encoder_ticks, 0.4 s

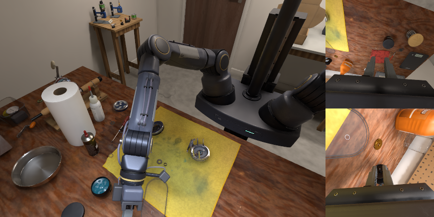R joints 13 61 28 66 -55 17 75, 764 -121 44, 70 32 -64, 38 59 71, 13. L joints -8 -9 7 102 -26 74 25, 387 257 294, 34 5 -94, -17 99 -1, 22. Torso joints 530. Base. Camera 808 30 594, -60 -41 -69, -57 83 0
2194,2744,2364,2798,1418,2237,2896,13,1959,1944,2123,3206,1748,2890,2332,22,530,0,0,2048

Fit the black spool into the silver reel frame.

2188,2801,2385,2722,1425,2257,2855,13,1959,1943,2123,3207,1748,2890,2332,22,530,0,0,2048
